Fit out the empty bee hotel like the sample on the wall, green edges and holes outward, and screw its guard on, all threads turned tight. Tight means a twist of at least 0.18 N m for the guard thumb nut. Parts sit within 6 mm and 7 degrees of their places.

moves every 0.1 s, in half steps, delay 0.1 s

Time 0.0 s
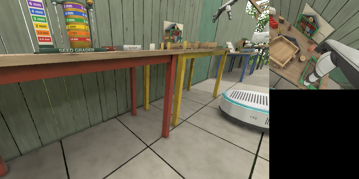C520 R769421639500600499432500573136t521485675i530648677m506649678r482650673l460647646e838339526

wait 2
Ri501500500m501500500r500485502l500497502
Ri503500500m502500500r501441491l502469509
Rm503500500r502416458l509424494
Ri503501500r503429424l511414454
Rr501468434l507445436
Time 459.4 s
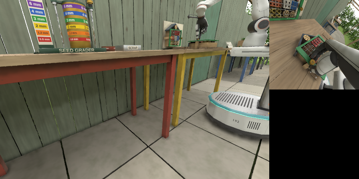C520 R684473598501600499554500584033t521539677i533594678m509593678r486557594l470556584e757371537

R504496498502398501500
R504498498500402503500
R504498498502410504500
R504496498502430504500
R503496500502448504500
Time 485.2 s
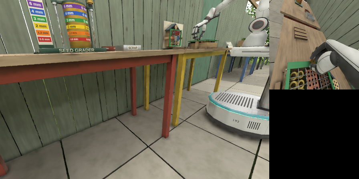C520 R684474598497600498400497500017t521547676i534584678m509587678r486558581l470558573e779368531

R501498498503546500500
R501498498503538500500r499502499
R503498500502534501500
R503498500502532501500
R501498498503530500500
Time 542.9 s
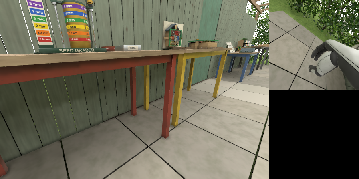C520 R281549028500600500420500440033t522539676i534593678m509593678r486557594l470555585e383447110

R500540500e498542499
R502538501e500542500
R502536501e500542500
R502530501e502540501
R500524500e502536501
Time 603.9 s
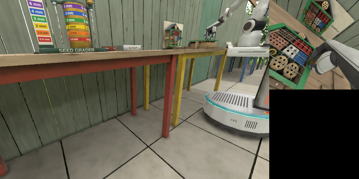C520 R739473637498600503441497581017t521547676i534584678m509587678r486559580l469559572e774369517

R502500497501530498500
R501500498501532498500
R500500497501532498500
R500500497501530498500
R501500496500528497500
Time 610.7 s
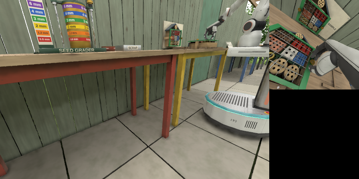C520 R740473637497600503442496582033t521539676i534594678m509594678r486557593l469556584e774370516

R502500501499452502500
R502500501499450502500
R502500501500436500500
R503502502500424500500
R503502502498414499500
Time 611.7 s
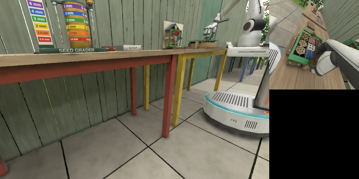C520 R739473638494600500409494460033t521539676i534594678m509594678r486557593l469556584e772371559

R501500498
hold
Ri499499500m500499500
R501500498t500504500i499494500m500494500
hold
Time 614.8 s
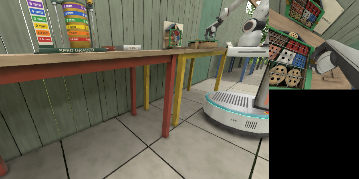C520 R739474637499600503466497594017t521547676i534584677m509586678r485560580l469559573e777370513

R500500497501530498500
R500500497500532497500
R500500497498534499500
R500500497500534500500
R500498497501534498500
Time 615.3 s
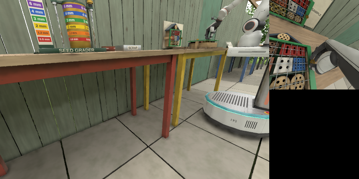C520 R739474637500600503495497600017t521547676i534584678m509587679r485560580l469559573e780371513

R498500499500542497500
R498500499500558497500
R498498499500570497500
R500498500500580497500
R499500502500590497500
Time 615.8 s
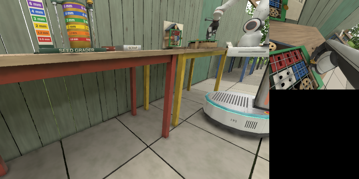C520 R739474637502600502540497592017t522548676i534585678m509587679r485560580l469559573e779369522

R499500502500596497500
R499498502500596497500
R499498502498596499500
R502500501497596498500
R502500501497598498500
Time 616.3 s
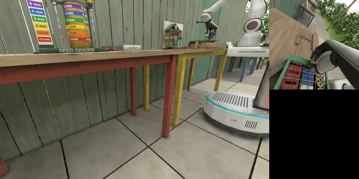C520 R739474637504600500596496528017t522547676i534584678m509586679r485560580l469559573e762369547

R502500501498596499500
R503498500499596502500
R503498500499594502500
R503498500498588499500
R504498498498582499500
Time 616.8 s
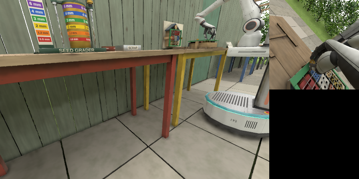C520 R739474637503600496580495441017t522547676i534584678m509586678r485560580l469559573e753378569

R502498497499552502500
hold
R500498497500502503500
hold
R501498498500498500500
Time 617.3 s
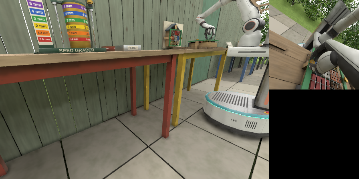C520 R739474638501600494550494414017t522547676i534584677m509586678r485560580l469559573e755381576

hold
Rt501514496i498492498r500501499l500501499
Rt500509498i498495499m499493497
Rt500504499i499498499m500497499l501500500
R500498497t500500499i500500499m500501500r500499501l500499501
Rt500499500i501501500
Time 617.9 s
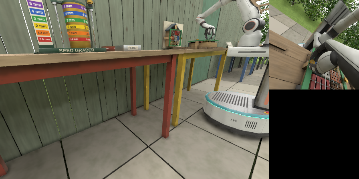C520 R739473638502600494551494414018t522546677i534585678m509586678r486561579l469560572e755381576

Rt500499500i500502500m500502500
Rt500498500i500502500m500502500l501500500
Rt500496500i500504500m500505500
Rt499495500i500506500m500506500r500498506l501499502
Rm500505499l501496505
Rm500502499l501497509
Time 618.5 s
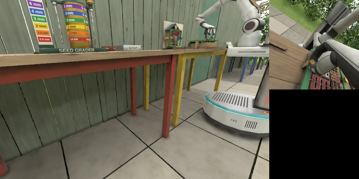C520 R739473637501600494551494414028t522541677i534590678m509592679r486559582l469559573e754381576

R501498498500498500500r500499507
R501498498500472500500i499501500l501500505
R500496497502438501500r500500506
R498494496502412501500r500500503l501500502
R499492494501400498500
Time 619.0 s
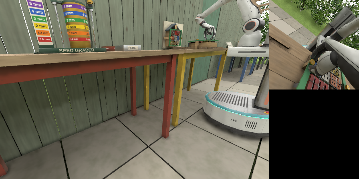C520 R739473637502600494569495427033t522539677i534594678m509594678r486557592l470555583e754379573

R501494496501394498500
R501496496503392500500
R501496496503394500500
R499496494503396500500
R501496496502398501500
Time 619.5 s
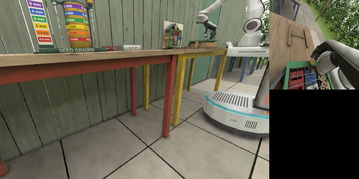C520 R739473637504600499599496516033t522539677i533594678m509594678r486557594l470555584e760370550

R501498496502398501500
R502498497502402501500
R503498495502406501500
R503496495503418502500
R502496497503438502500
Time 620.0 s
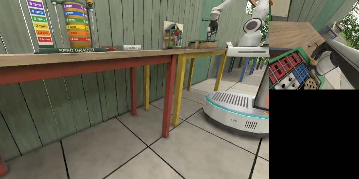C520 R739473637502600502546497589033t522539677i533594678m509594678r486557594l470555584e778369524

R501498498503454502500
R500500500502460501500
R503498500502460501500
R503496500500462503500
R503498500500468503500
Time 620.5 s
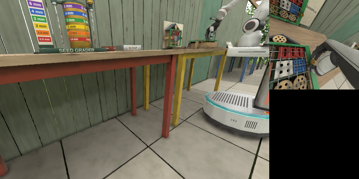C520 R739473636500600503500497600033t522539677i533594678m509594678r486557594l470555584e781371513

R502500501502470501500
R502500501502472501500
R504498501500472500500
R503498500499470502500
R502500501499470502500
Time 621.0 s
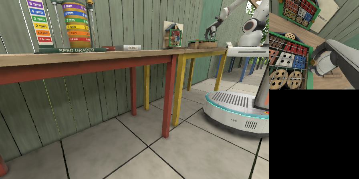C520 R740473636499600504471496596033t522539677i533594678m509594678r486557594l470555584e778371511

R502500501500470500500
R500500500500470500500
R500500500499464502500
R502500501499458502500
R503498502500456500500
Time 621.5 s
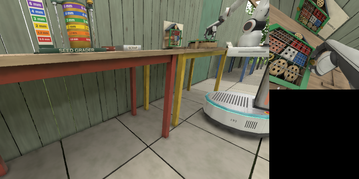C520 R739473636497600503444496583033t522539677i533594678m509594678r486557594l470555584e774370516

R502500501500456500500
R502500501499448502500
R502502501497434500500
R502502501498422499500
R503504502498410499500
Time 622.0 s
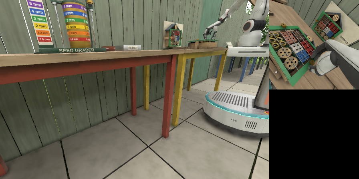C520 R739472637496600503412495546033t522539677i533594678m509594678r486557594l470555584e772368530

R503504502497402500500
R503504502496402499500
R502504501495412497500
R500504500497444498500
R500504500497478498500
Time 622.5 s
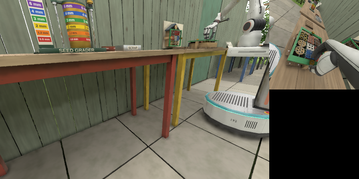C520 R739472637495600500407495463033t522539677i533594678m509594678r486557594l470555584e772372559

hold
hold
R501498498t500502500m500499500
Rt500505500i500496500m500495500
Rt500505500
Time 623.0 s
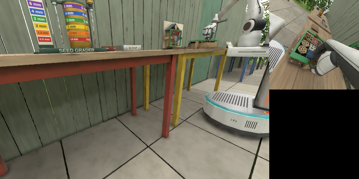C520 R739473637496600498411495454032t522540677i533594678m509593678r486557594l470555584e772373563

R501500498t500505500i500496500m500495500
Rt500504500i500496500m500495500
Rt500501500i500496500m500495500
Rt500499500i500496500m499500500
Ri500496501m500501500
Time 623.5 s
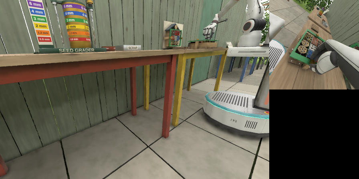C520 R740473637496600498411495454021t522545677i533587678m509587678r486557594l470555584e772373563

Ri500496500
Ri500498500
Rt500506499i500498499m500497499r500500499
Rt501510497i499497498m500495498r500500496l500500496
R500500500500502500500i499496498l501501496
R501500498500526500500t501510497i499495498m499495498r500500496
R500498497500558500500t501511497i499494498m499494498r500500496l501501496
